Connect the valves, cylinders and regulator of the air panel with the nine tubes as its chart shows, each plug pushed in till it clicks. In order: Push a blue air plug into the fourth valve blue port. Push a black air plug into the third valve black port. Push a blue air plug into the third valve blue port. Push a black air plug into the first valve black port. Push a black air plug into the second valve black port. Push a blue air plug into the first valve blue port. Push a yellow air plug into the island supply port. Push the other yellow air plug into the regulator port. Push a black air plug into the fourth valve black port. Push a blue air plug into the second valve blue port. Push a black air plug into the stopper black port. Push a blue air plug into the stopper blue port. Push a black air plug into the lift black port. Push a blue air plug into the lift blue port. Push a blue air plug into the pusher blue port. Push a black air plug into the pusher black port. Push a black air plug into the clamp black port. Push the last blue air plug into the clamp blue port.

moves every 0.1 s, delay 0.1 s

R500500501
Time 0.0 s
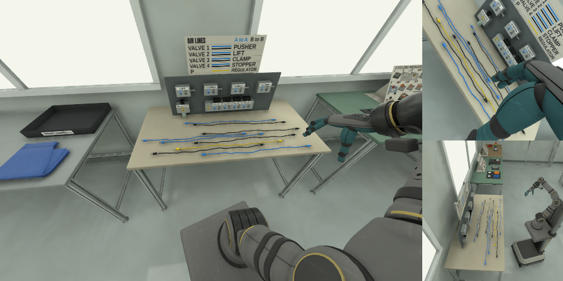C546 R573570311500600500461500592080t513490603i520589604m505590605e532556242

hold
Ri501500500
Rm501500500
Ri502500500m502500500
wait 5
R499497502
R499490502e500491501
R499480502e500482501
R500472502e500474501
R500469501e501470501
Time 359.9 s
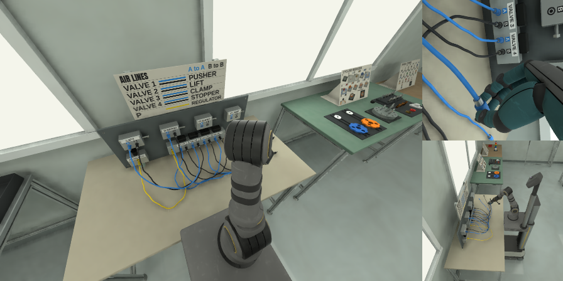C546 R546653371536586536427501569008t513526604i520548605m505547605e518553296

R471459515502476488500
R469463518502476488500
R464470520501476488500
R459476520501477488500t501519493i498490496
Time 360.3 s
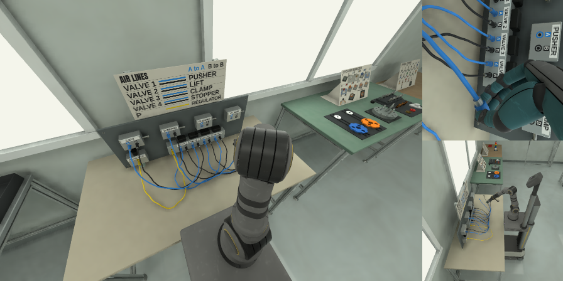C546 R537641376536581547413510549008t512526604i520548606m505547605e521550287

R454481518501477489500
R451483515502476489500t502520492m500492496
R450484511502476489500t502521492i498489496m500491496
R450485509501476489500t502522491
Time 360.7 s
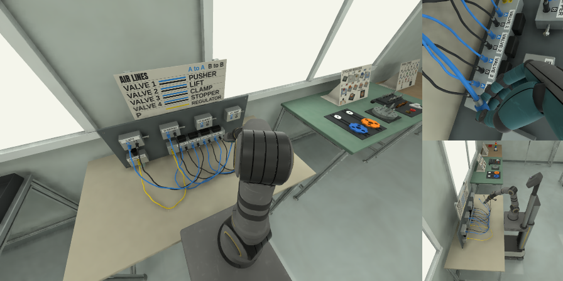C546 R521634381532575558405522523008t512527604i520548606m506547606e519550286

R451485509501476488500t502523491i498488495m499490495
R452486510501476488500
R452487512501476488500
R452488514501476489500
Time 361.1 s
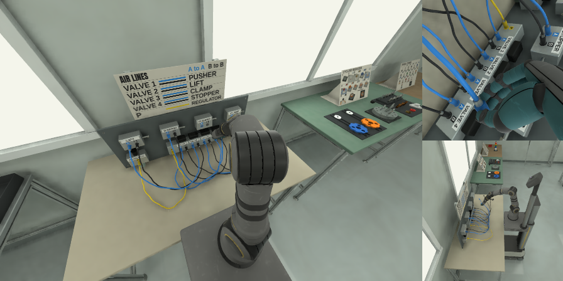C546 R508630384526571565405533503008t512527604i521547605m506547606e516550286

R454491516500478489500
R458494517497480489500
R466500518492485490500
R475505520486490490500
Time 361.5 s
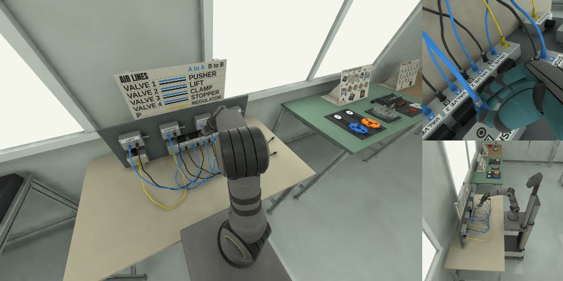C546 R494628389520570568412543481008t512527604i521547605m507547606e510553292

R483510521481495490500
R489513520480498490500
R492512516482499492500
R495509512487500494500t504523491
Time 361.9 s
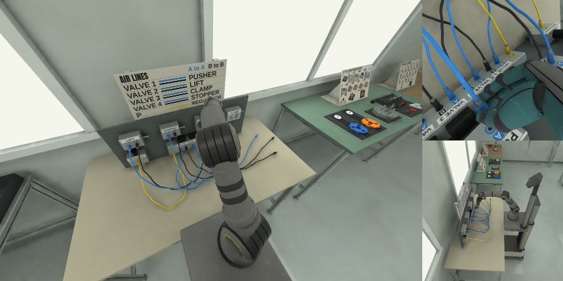C546 R490632394525580555417547469008t512527604i521547605m507547606e501561304

R498505507492500497500
hold
hold
hold
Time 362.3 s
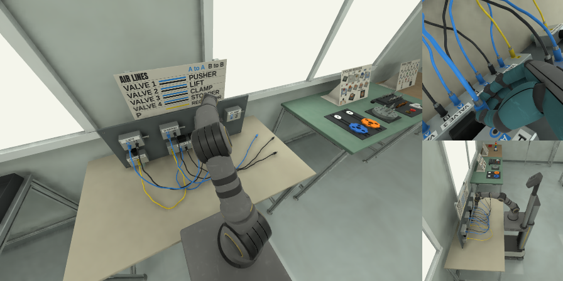C546 R489633396527583549419547465008t512527604i521547605m506547606e499565308

R500500500
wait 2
R500501502
R499502504501501500500e496503501
R498504507503501501500e495504502
R496505509504501502500
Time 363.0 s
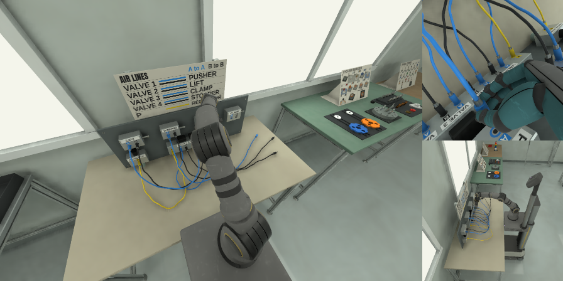C546 R489634397527583550418547466008t512527604i521547605m506547606e498566309

R496504510
R496503510
R496501510
R497500509501500500500
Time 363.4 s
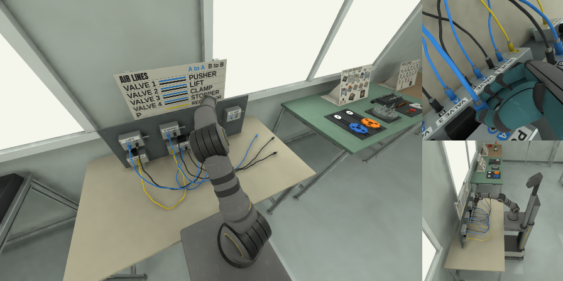C546 R487635400526582552417547468008t512527604i521547605m506547606e497567310

R497500507
R498499506t504523490
hold
hold
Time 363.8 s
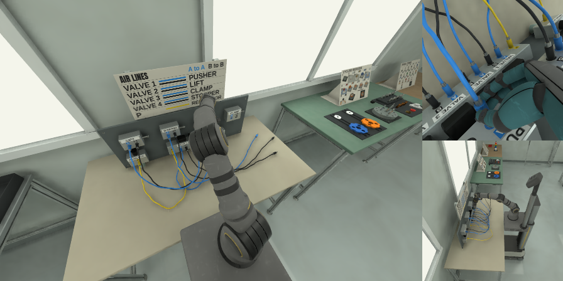C546 R486635402526581552418547468008t513527604i521548606m507547606e497568312

hold
hold
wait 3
R499500504
R499500507
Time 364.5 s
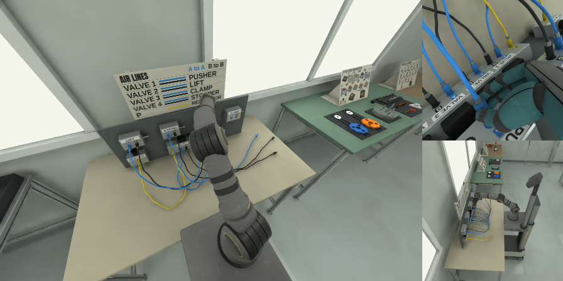C546 R486635402526581552418547468008t513527604i522548606m507547606e497569312

R499500507
hold
hold
Rt503522491i496487494
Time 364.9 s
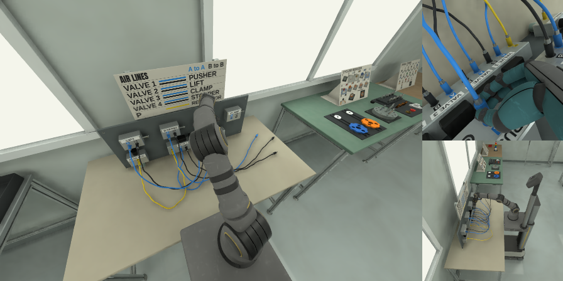C546 R486635403526581552418547468008t514528604i522548606m507547606e497570313

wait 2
Rt501512497i498493498m499494498
Rt499500500i500500501m500499500
Rt500499500i500501500m500501500
Rt500499499i500501499m500502499
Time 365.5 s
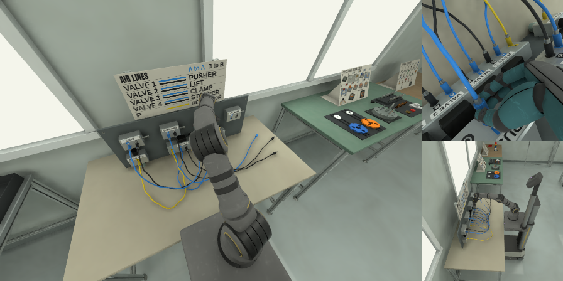C546 R486635404526581552418547468010t514526604i522550606m507548606e497570313

Rt500498499i500502499m500502499
Rt500497500i500503500m500503500
Rt500495500i499507500m500508500
R500500500t499497501i499505500m499506500
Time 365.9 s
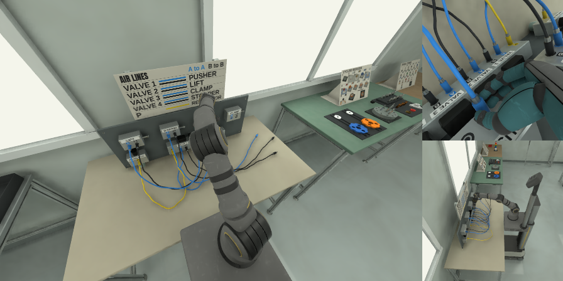C546 R486635404526581552418547468015t514524604i522552606m507551606e497570313

Rt499499501i499503500
Ri499500500m499501500
R501500499
R504500498499498500500
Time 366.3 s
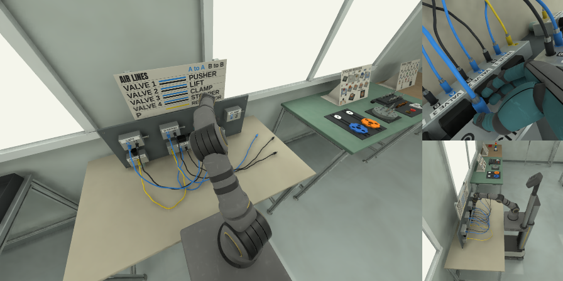C546 R486635404526581552418547468022t513522605i520556606m506556605e497570313

R505500497
R505500498498498499500
hold
hold
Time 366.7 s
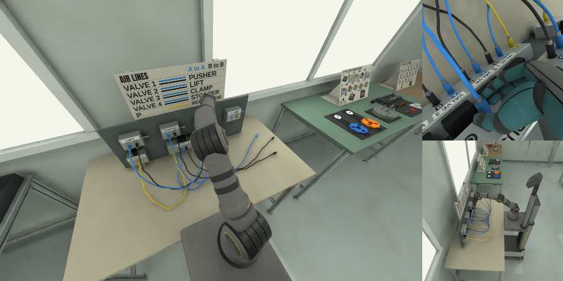C546 R487635403526582551419547466021t513522605i520556606m506556605e497570313

R500500500
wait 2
Rt500506500i500494500m500495500
hold
Rt500506500i500494500m500494500
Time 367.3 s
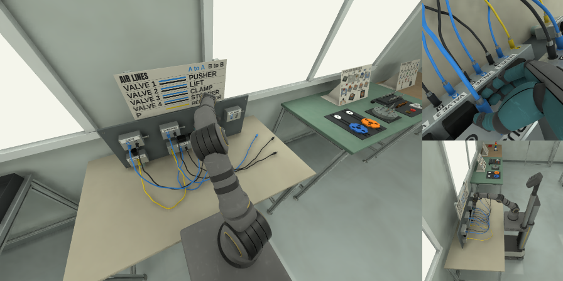C546 R487635403526582551419547466016t513525605i520553606m506554606e497570313

Rt500506500i500498500m500494500
Rt500501500m500494500
Rt500508497i499494498m499497498
Rt502521492i497488496m499492495
Rt504531484i496483493m499487491
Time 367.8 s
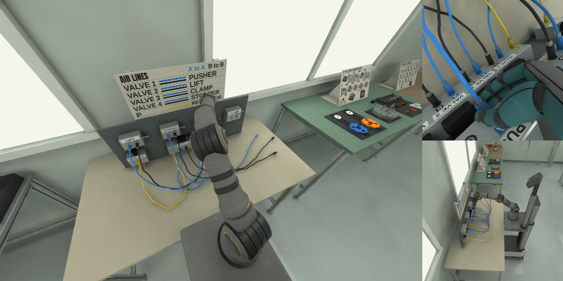C546 R487635403526582551419547466009t513528605i520550606m505549605e497570313

R501499502500499501500t504532483i496482492m499486492
R500500505500498501500i497481492m498485492
R500500508t504530484
R498500511501497500500i501480492
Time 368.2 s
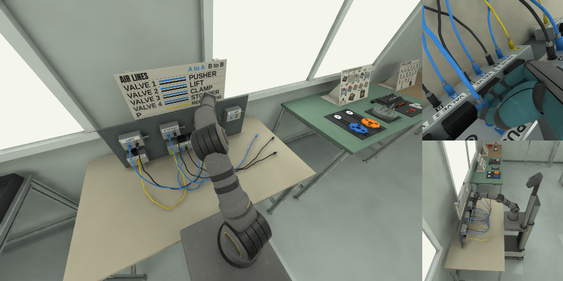C546 R487635404524582551419546464006t513531604i514551606m502549605e498570315

R498500513501497500500i503480491
R498501515501497500500
R499501514t498529485i498480491
R499502513
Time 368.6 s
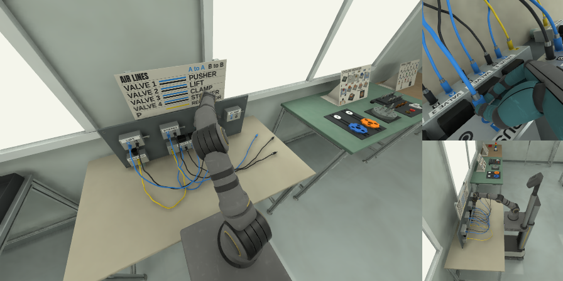C546 R486633407523582553420547462000t515540601i513548605m504537599e498573317

R501505507t500518491i503486495m501498500
R502507501500502500500t500511495i504488496m501504503
R503507498500503500500t499506498i504491497m501506504
Rt498501500i503493498m501508504
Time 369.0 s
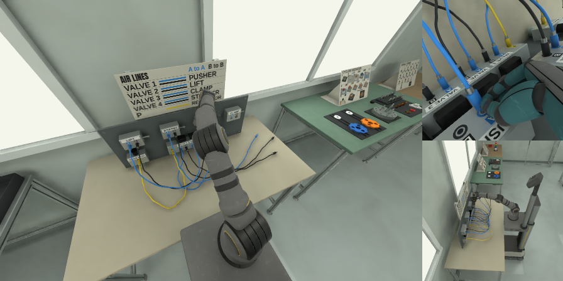C546 R485633406523582553419546463000t515539601i518549605m504539600e498572317

Rt498497501i502496499m501508504
R504507501499501499500t500497501
R504507501499501499500
hold
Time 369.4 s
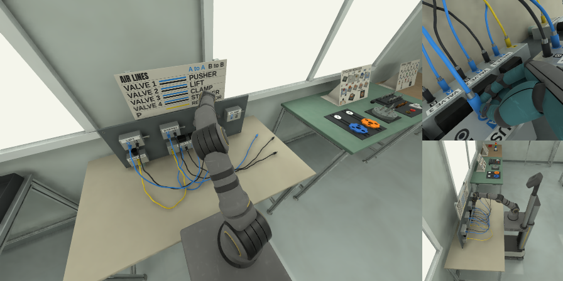C546 R486634405524582553419547464000t513535603i520547605m505545604e498571315

R504505502
hold
Rt501500500i500499500m500501500
Rt501495501i500503500m500504500
Rt500490502i500508501m500508501
Rt500489502i501509501m500508501
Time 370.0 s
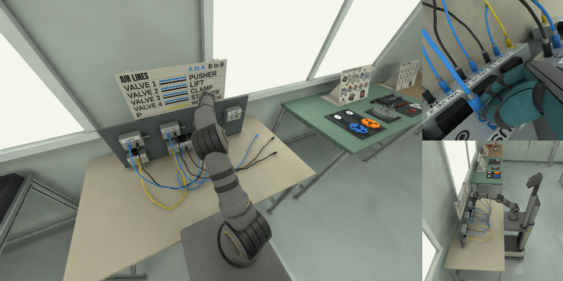C546 R486634405524582552419547464006t512531604i520550605m505550604e498572315

Rt501489501i500508500m500506501
Rt501494500
Rt500498500i500501500
hold
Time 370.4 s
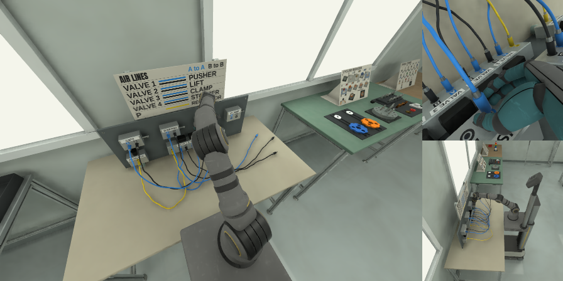C546 R486635405525582552419547464022t513522605i520557605m505556605e498572315

R501500499t500501500
R502501496
R503501494501501500500
R504502493
R504502494
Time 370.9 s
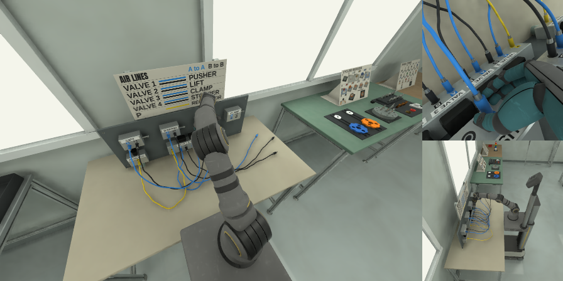C546 R487636403525581552419547465021t513522605i520556606m505556605e498570314

hold
hold
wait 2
R501498500
hold
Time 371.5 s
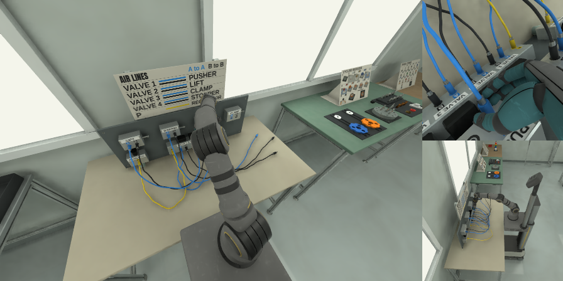C546 R487636403525581552419547466021t513522605i520556606m505556605e498569313

hold
hold
hold
Rt500505500i500494500m500495500
hold
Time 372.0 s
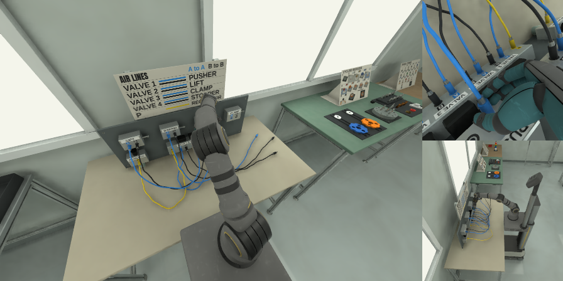C546 R488636403525581552419547466017t513524605i520554606m505554606e498569313

Rt500505500i500494500m500494500
Rt500505500i500499500
R501499500t500505500m500500499
Rt500507498i499494498m500495498
Rt501515494i498489496m499491496
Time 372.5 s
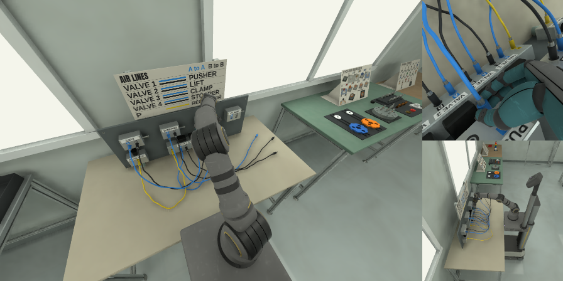C546 R488635403525581552419547466012t513528605i520553606m506552606e498569313

Rt502521490i497485494m499487494
R500499500i498487495
R499497501t503521491i498487495
Rm499488495
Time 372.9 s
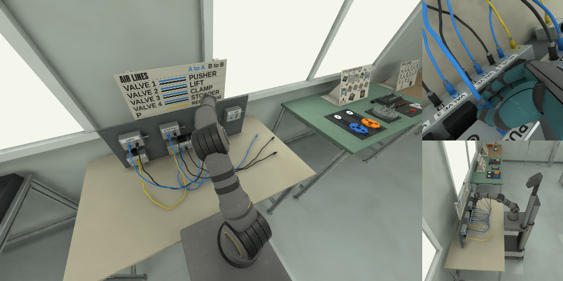C546 R487635403525581552419547465008t512529604i521550605m506551605e498569313

hold
hold
R500499502
hold
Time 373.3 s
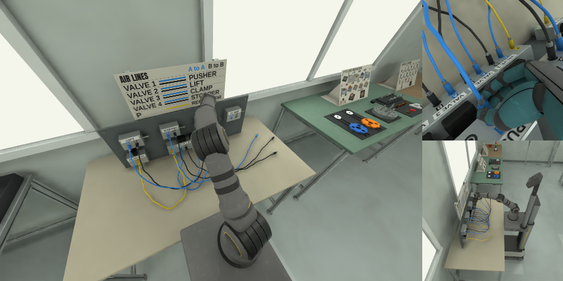C546 R487635403525581552419547465008t513529604i521550605m505550605e498569313

hold
hold
R500499504500499501500t504526488i496484494m499486493
R499499507t504528486m499485492
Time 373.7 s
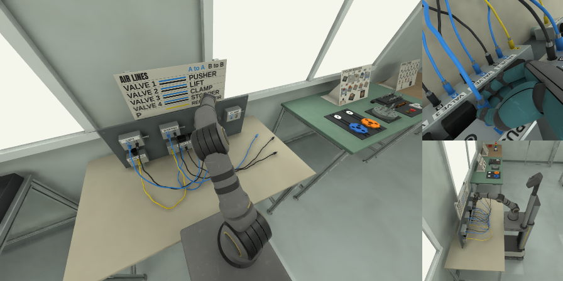C546 R487635403525582552419547465007t513530604i522550605m504550605e498569313

R499500510500498500500i496483493
R498500512501497500500
R498500513501497500500
R498500513501497500500
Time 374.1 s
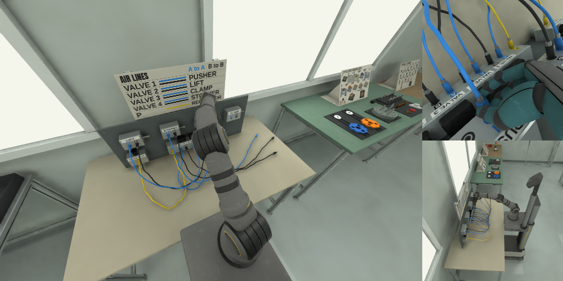C546 R486635405523582553420547463006t515531603i526549605m503550605e498571316

R499501512t501526487i491482492m501485492
R500501508
R500501504501501500500i491485494
R500500501501503500500t501527487i491485494
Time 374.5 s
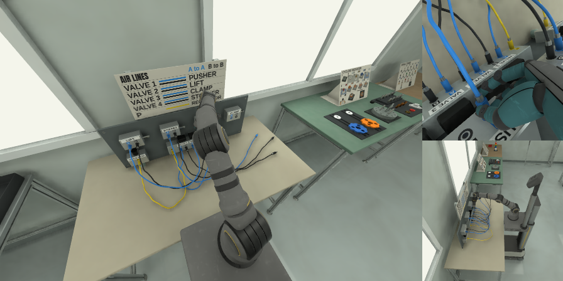C546 R486635406523582553421547461006t515531603i526550606m501549605e498572317

R500500501501504501500
Ri493482493
hold
hold
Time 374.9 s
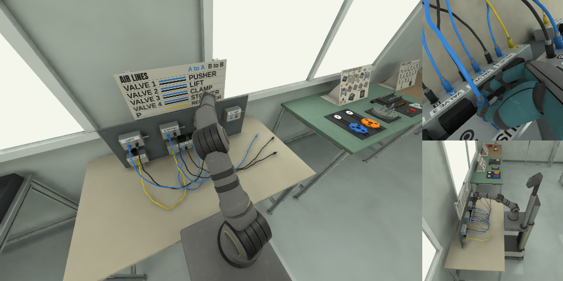C546 R486635405524582552419546464006t514532603i523551606m499550605e498571315

hold
Rt502520491i495486495m505488495
Rt501507498i498495499m502496499
Rt500499500i500501500m499500500
R500501503t500499500m498501500
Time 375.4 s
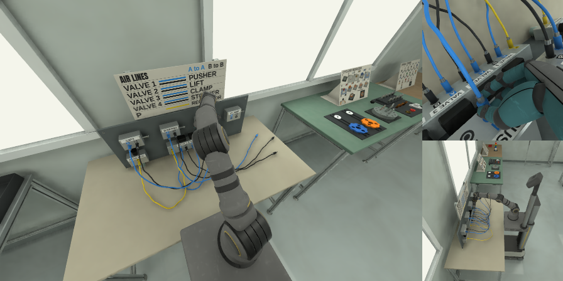C546 R486635405524582552419546464008t514531604i522553607m502551606e498571315

Rt499499500i500501500m499502500
Rt499498499i500501499m498503500
Rt499494500i499505499m499508500
Rt499491500i498505498m502510500
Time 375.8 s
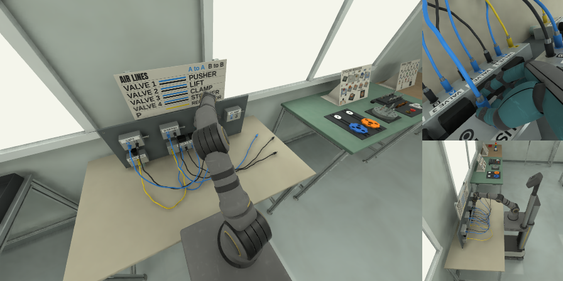C546 R487635405524582552419547464013t514528604i523556606m500552604e498571315

Rt499494501i498503499m504512501
Ri498500500m504509501
R500500500i499499500m504503500
R500497498m502496500
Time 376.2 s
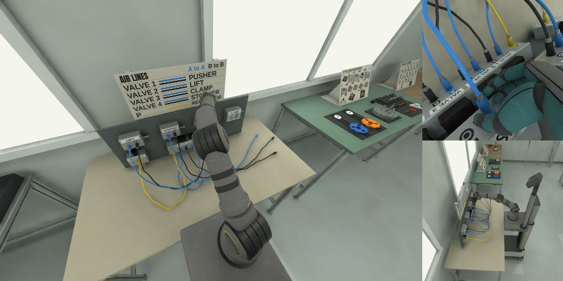C546 R486635405524582553419547464026t513522604i520558605m504563605e498571315

R500494495i500499500m501494500
R499488488
R499482480
R501476472500502500500e500476472
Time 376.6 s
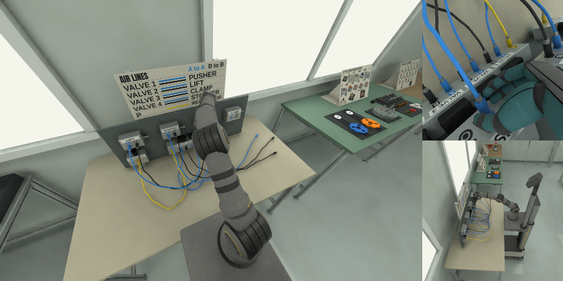C546 R486633403524582553419546465023t513522605i520557605m505558605e498568312

R504472469500504502500e504473467
R511471473501510504500
R519472481501515506500
R530479489501520508500
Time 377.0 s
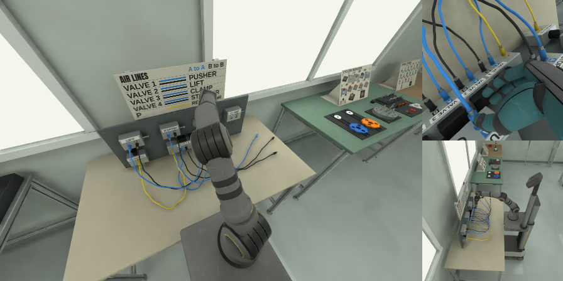C546 R488625395525582552416545469023t513522605i520557605m505557605e500560303

R539486494501522510500
R546491497502524510500
R550494498502524510500
R552496498502524510500
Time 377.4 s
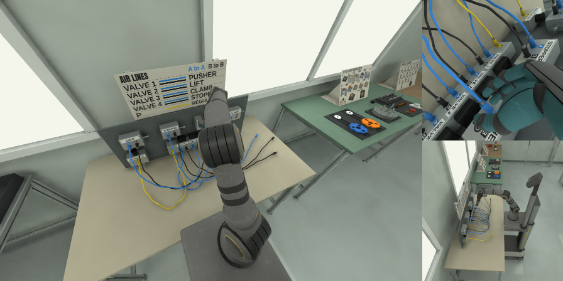C546 R499620392528583547407537490023t513522605i520557605m505557605e506556298

R552496498502524510500
R552497498502524511500
R552497497502525510500
R552497498502525510500e512496495
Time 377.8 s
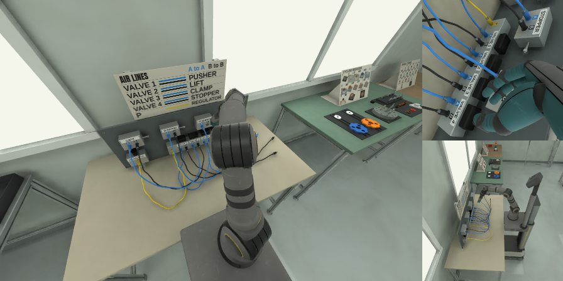C546 R514619391530586542405526515023t513522605i520557605m505557605e512553295

R552497498502525510500e510497496
R552497498502524510500e509498499
R552498498502524510500e510499500
R553498498502524510500e509500502
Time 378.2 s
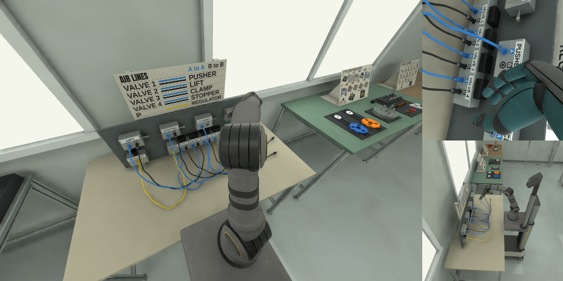C546 R530619390531588536410516540023t513522605i520557605m505557605e515553295

R553499498502524510500
R553500498502524511500
R553500498503524510500
R553500498503525510500
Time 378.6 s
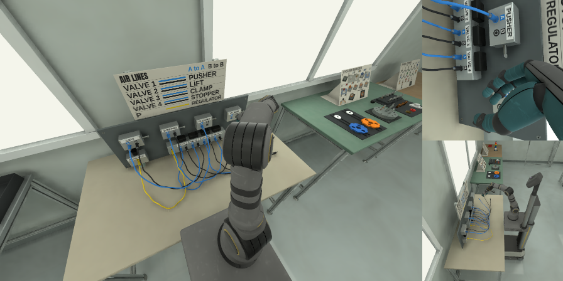C546 R548618389529591529423504564023t513522605i520557605m505557605e517553296

R552499498503525510500
R551499498502524510500
R548499498502522510500
R540500498502518508500
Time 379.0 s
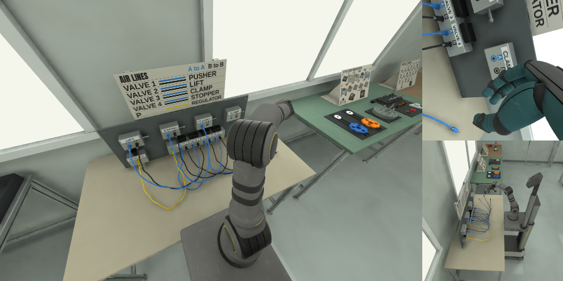C546 R562618388526593525440496580023t513522605i520557605m505557605e520554300

R530500498501514506500
R518500499501509503500
hold
hold
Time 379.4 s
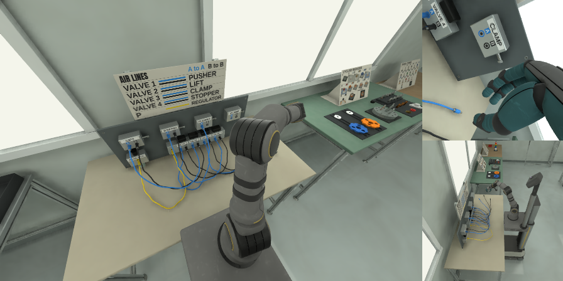C546 R571618388524594523452491587023t513522605i520557605m505557605e521555302

hold
hold
B500499500
B502490500
B506476500
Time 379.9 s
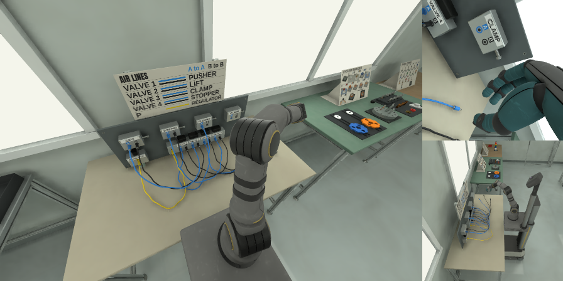C546 R571618388524594523453491588023t513522605i520557605m505557605e522555302

B509463500
B510459500
B508466501
B504482501
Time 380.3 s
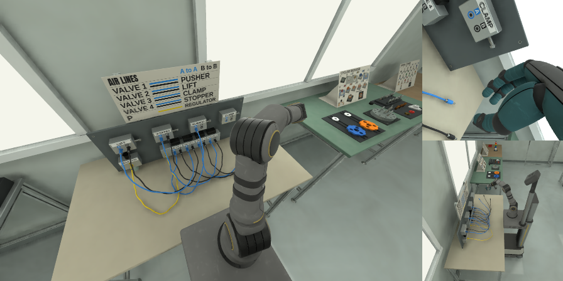C547 R571619387524594523453491588023t513522605i520557605m505557605e522555302

hold
hold
hold
hold
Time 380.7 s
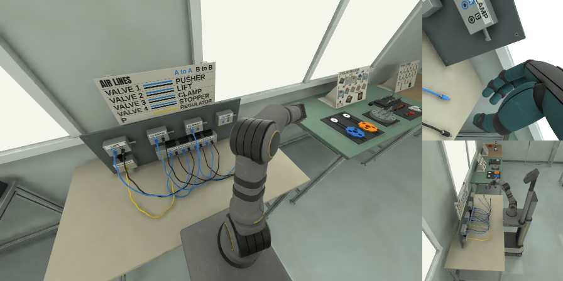C546 R571618388524594523453491588023t513522605i520557605m505557605e522555302

hold
hold
R503507500
R506517501
